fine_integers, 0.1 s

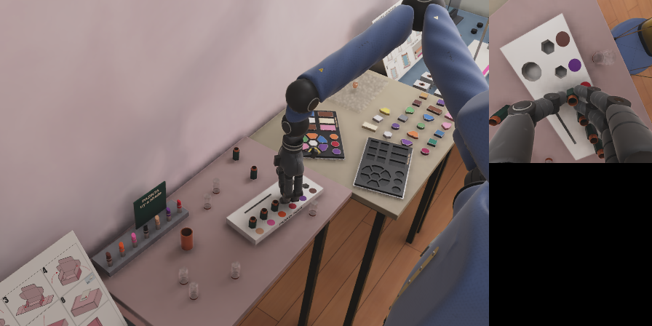R 610 -254 53, -2 4 -100, -76 64 3, 10, tips 0 -17 177, 15 15 178, -15 16 178. Camera 105 819 1211, 39 -64 -66, -83 -56 4
60981,-25371,5326,-13224,28483,605,1000,0,-1686,17658,1517,1511,17773,-1517,1618,17805

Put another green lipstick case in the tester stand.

60991,-25360,4983,-13247,28478,600,0,0,-712,17276,1517,845,17513,-1517,816,17507
